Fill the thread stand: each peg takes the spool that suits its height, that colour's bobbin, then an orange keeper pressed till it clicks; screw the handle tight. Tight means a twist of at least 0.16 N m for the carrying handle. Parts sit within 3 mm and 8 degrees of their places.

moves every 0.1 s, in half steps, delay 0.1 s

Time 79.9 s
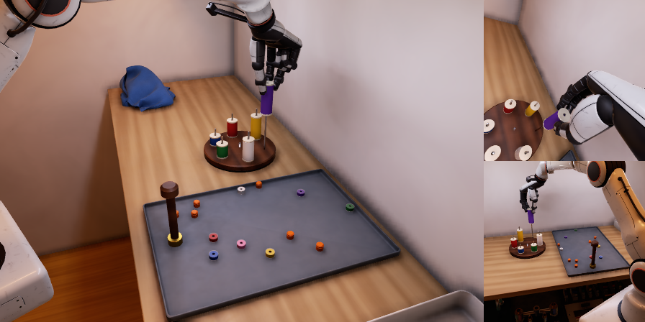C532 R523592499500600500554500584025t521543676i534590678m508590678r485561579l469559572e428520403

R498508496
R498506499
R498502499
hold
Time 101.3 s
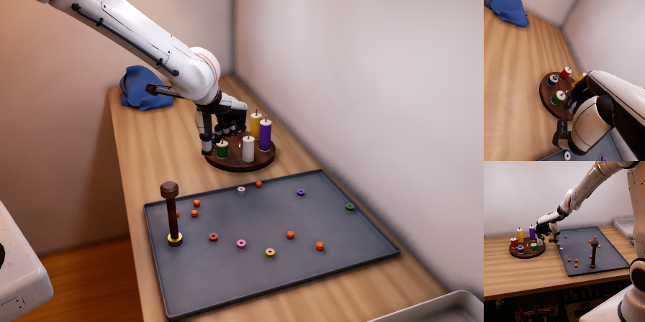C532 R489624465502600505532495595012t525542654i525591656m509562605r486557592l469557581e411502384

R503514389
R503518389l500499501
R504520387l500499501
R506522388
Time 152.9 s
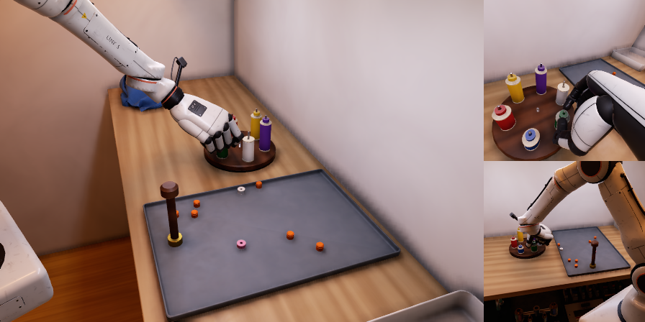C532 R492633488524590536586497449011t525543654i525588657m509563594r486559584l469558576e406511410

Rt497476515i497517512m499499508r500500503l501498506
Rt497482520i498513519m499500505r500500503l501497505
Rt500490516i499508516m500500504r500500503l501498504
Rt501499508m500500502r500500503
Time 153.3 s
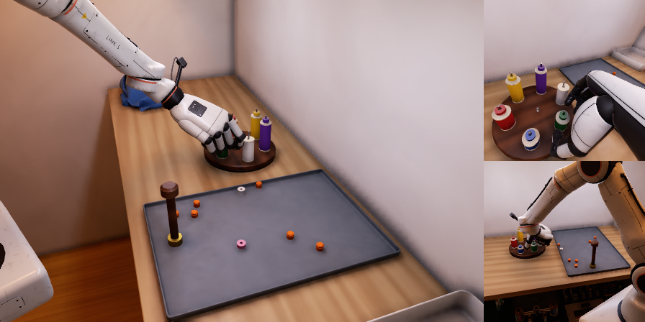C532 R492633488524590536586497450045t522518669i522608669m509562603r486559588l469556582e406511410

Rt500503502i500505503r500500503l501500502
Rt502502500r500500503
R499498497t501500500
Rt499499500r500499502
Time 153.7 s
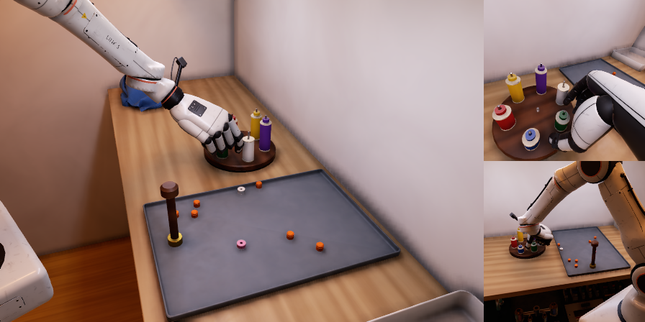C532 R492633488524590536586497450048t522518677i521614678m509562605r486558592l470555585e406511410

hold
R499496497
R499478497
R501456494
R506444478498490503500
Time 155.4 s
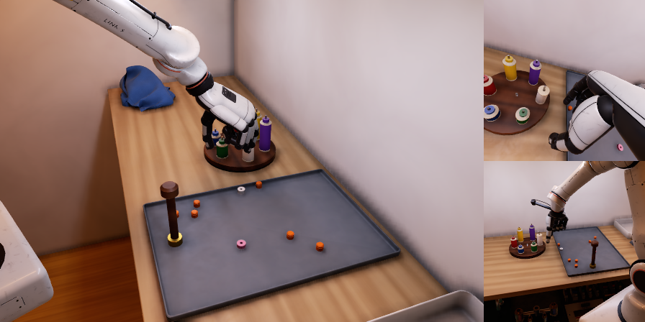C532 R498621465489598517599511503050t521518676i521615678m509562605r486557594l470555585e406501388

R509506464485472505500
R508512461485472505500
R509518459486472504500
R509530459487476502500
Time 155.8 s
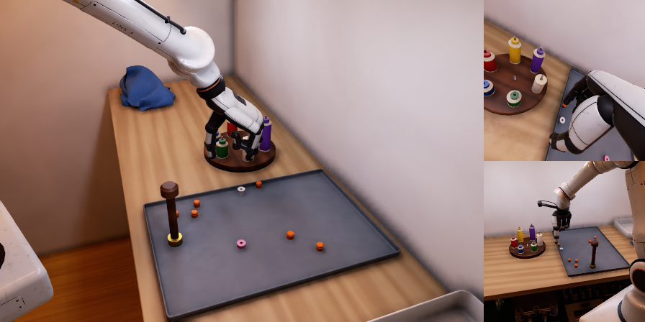C532 R499623457482598503596516522050t521518676i521615678m509562605r486557594l470555585e410502387

R506540462490482501500
R503542474493488501500
R500532488
R499514497
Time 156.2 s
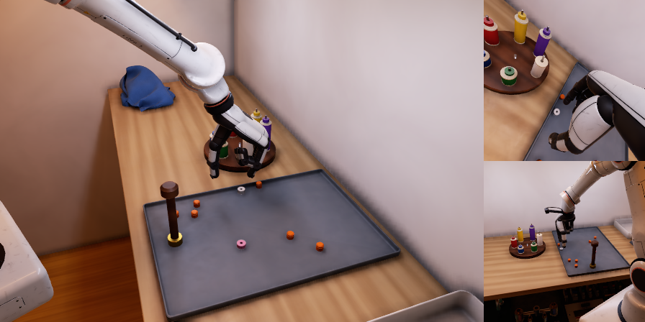C532 R501631449481598493592520535050t521518676i521615678m509562605r486557594l470555585e414504388

R498504499
hold
hold
hold
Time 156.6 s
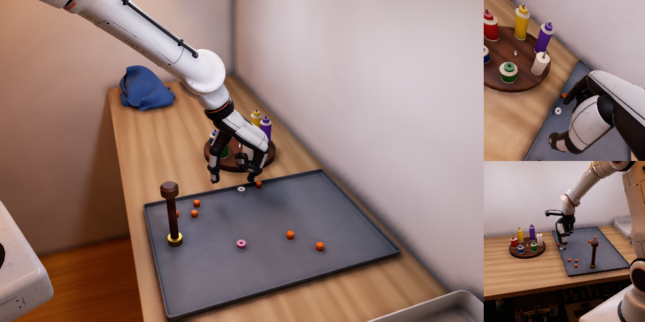C532 R501633449481598493592520535050t521518676i521615678m509562605r486557594l470555585e415505389

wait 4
R497512498
R495526497
R495528497
R497522498
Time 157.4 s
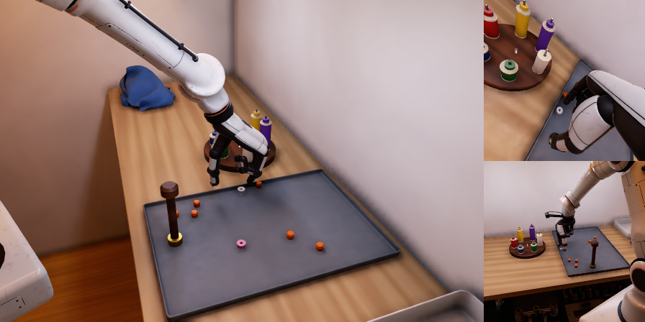C532 R501636449481598493592520535050t521518676i521615678m509562605r486557594l470555585e416505389

hold
R499502497
hold
hold
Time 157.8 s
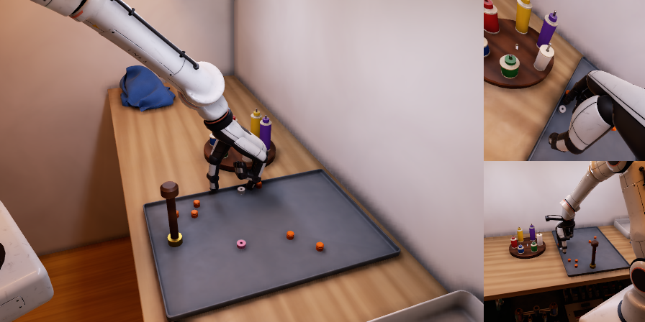C532 R500639449481598493592520535050t521518676i521615678m509562605r486557594l470555585e417506390

R490498494
R483498490
R480498491
R482500492
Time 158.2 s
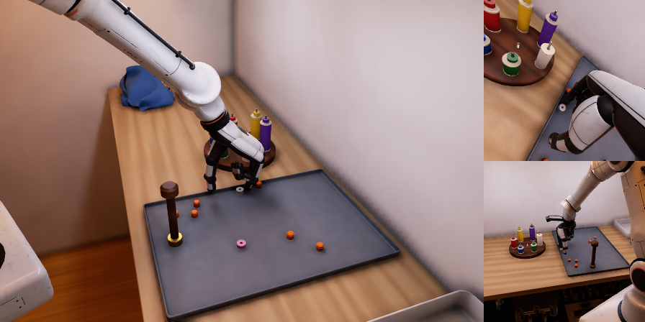C532 R498639448482598493592520535050t521518676i521615678m509562605r486557594l470555585e416505389

R484498491
R484496491
R493492496
R500486500
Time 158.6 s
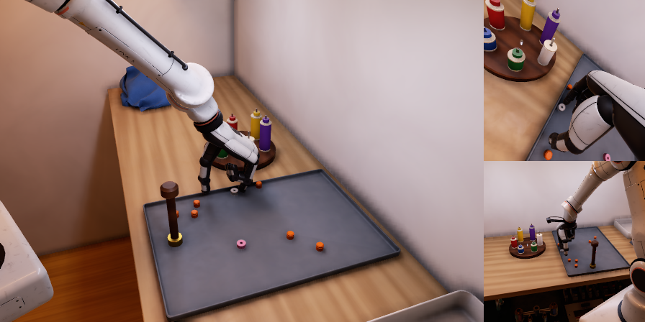C532 R495639446482598493592520535050t521518676i521615678m509562605r486557594l470555585e414504388

R504472500
R504464500
R502472501
hold
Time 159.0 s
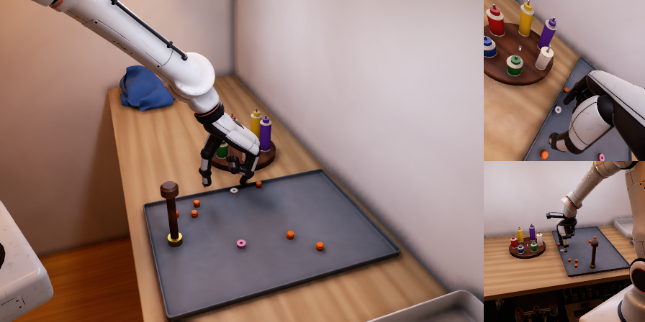C532 R496633447482598493592520535050t521518676i521615678m509562605r486557594l470555585e412503387

hold
hold
R501500498499500497500t500504498i500495494
R504502498499500493500t501509490i501489483
R504504498499500490500t502512480i502487479
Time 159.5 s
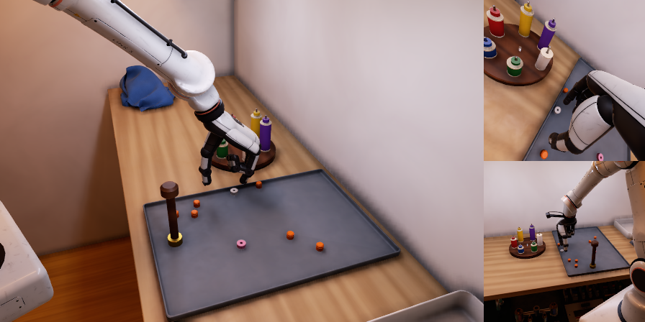C532 R496633447482598492592519535048t521518676i522614677m509562605r486557594l470555585e411503387

R501504498499500490500t501508484i502490485
R501504498498498487500i502490494
R501506498498498487500t500505495i501490499
R503504499498500487500t501511497i500495500
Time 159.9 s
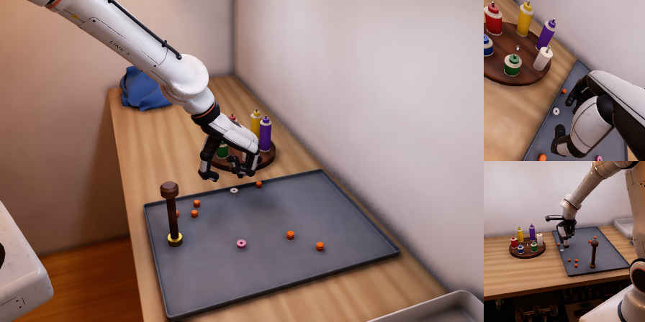C532 R497635446490599491593513535028t523530658i524598657m509562605r486557594l470555585e410502387

R501504498498500487500i500496500
R500504500498498487500t501508499
R501506498498498487500t500496499i501497499
R501510498496500486500t500497499i501495499m500500497r500500497l500501497
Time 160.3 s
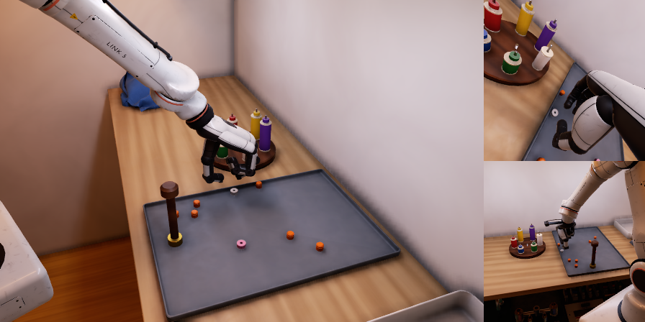C532 R499636447499599490593504535014t524541655i524591657m509562605r486557594l470555585e409502388

R503514499498500487500t500501500i500499500m500500501r500500501l500500499
R503518499498498492500t501503500i500499500m500500501r499500500
R503522499498498495500t500504500i499502500r500500502l500500502
R500520500t500502500
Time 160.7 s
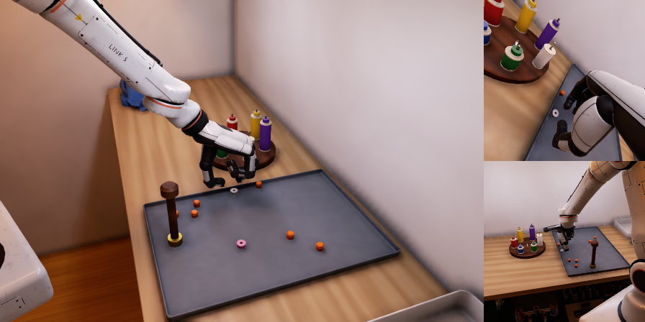C532 R500639446507599488593498536013t524540655i525589656m509561605r486557593l470555584e410503390

R498512499
R499504497l501500500
R499500497
hold
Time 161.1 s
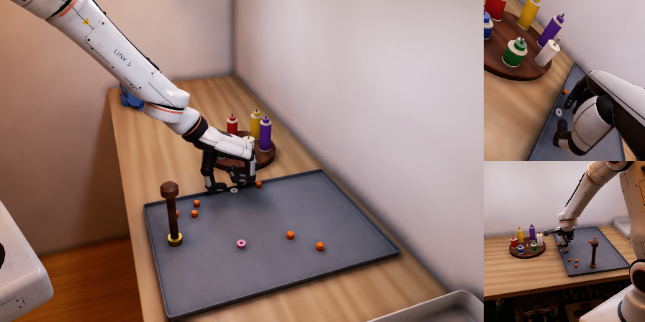C532 R500643447509599487593496537012t524542655i525590656m509561605r486557594l469556585e412504392

hold
R507500504
R514502508
R511508504
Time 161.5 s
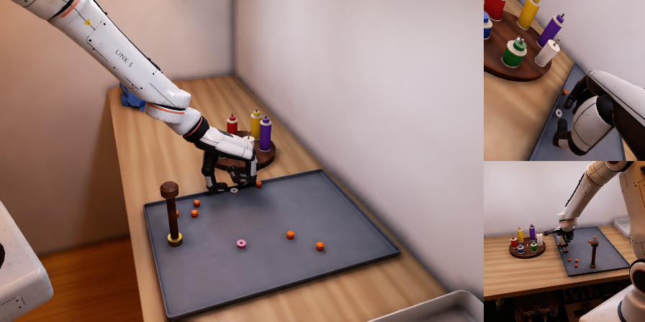C532 R501643447509599487593496537012t524542655i525590656m509562605r486557594l470556585e412505392

R503512499
R501518498
R498522499
R498514499
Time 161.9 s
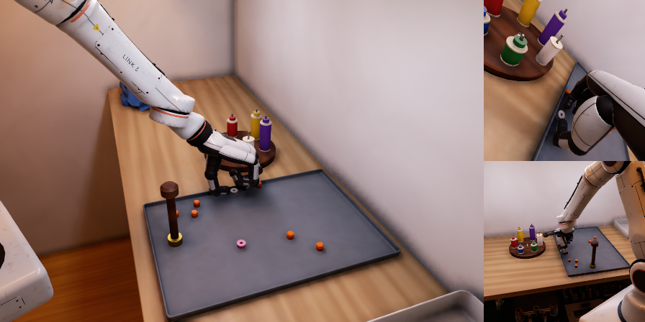C532 R502647448509599487593497537012t524542655i525590656m509562605r486557594l470556585e415507394

hold
R499500497
hold
hold
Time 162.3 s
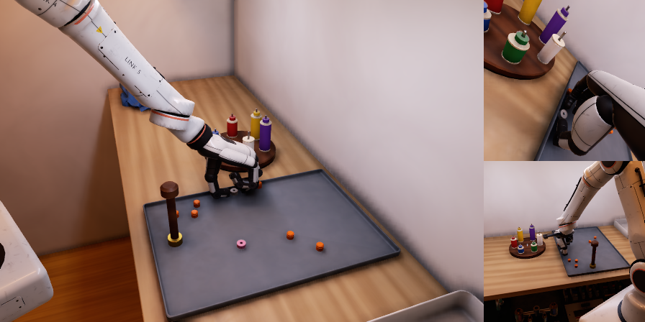C532 R502648448509599487593496537012t524543654i525590656m509562605r486557594l470556585e416507395

Rt500502501i500498501
Rt500504500i500496500
Rt500504500
Rt500504500i500495500
Ri500496500
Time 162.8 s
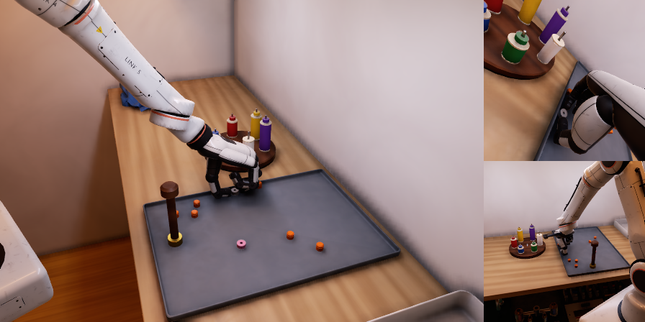C532 R502648448509599487593496537007t524546654i525588656m509561605r486557594l470556585e416507395

Rt500502500i500496500
R498500499t500499500i500499500
Rt500501499i500498499m500500498r500500497l500500498
Rt501503498i501496498m500500495r500500496l501500496
Rr500500496
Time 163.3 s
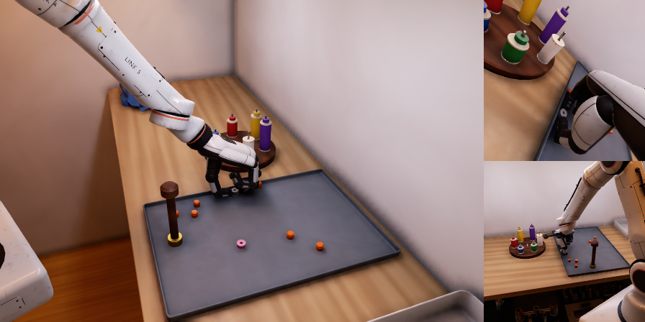C532 R502648448509599487593496537005t524547654i525585656m509561604r486557593l470556584e416507395

Rt501505498i501495498m500500495r500500496l501501496
Ri500496499m500500496r500500496l501501496
Rm500500496r500500496
R499494497m500500496r499501496l500501497
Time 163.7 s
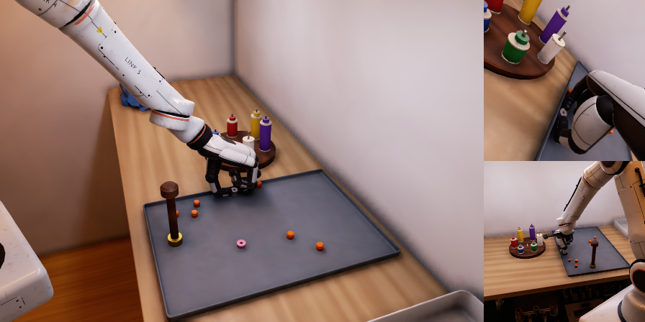C532 R502648448509599487593496537003t525548654i525584656m509562598r486557587l470557578e416507395

R500474500m500500496r499501496l500500497
R502448505i501495499m500500496r499501496l500501497
R508424527500502500500i501495498m500501496r500501496l500501497
R514414549
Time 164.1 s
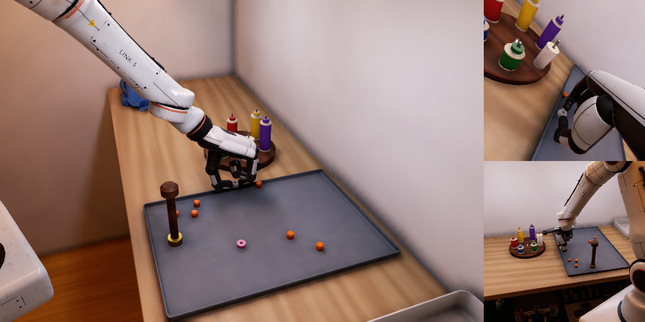C532 R503641449509599487593496536003t525548654i525584656m509562593r486558583l470558575e413505393

R515418571m500502498r500502498l500501498
R517430579
R521434588500502500500
R522444586m500501499r499502499
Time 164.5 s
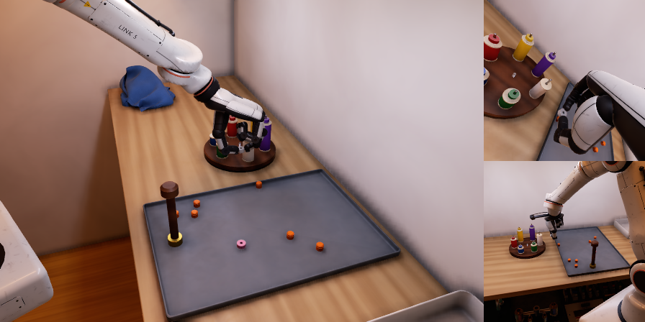C532 R507624465508599487594497535004t525548654i526584656m509564590r486559580l469559572e410505394

R521458581
R518476570
R511500541503502499500
R505518516
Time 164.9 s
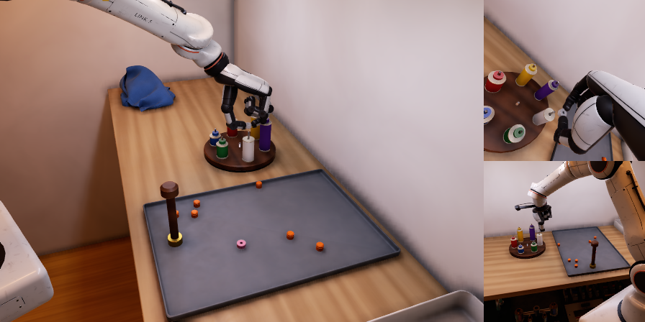C532 R511617482508599487594497534005t525548654i526584656m509564589r485561579l469559572e414510402

R502516501
hold
hold
hold
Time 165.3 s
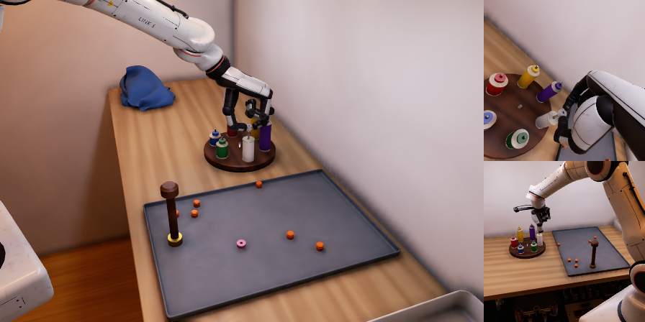C532 R512619483508599487594497534005t525548654i526584656m509564589r485561579l469559572e415512404

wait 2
R499500497
R500504496
R500506496
R499508497
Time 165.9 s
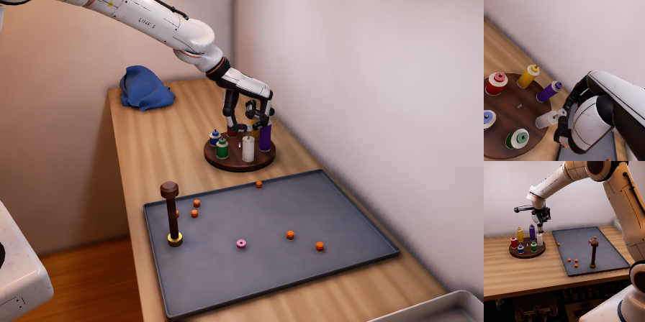C532 R512620482508599488594497534005t525548654i526584656m509564589r485561579l469559572e415512404

R498508499
R498508499
R499508497
R499510497
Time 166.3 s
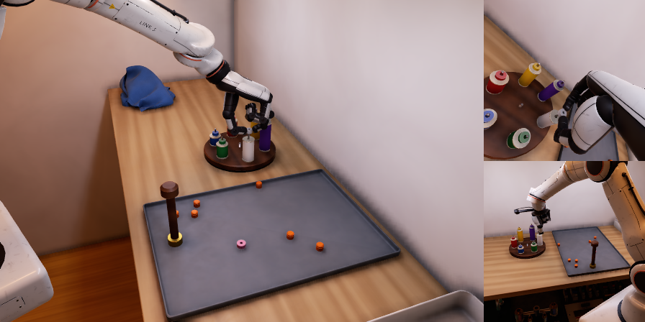C532 R512622483508599488594497534005t525548654i526584656m509564589r485561579l469559572e416512405

R499508497
R499508497
R499508497
R501508498
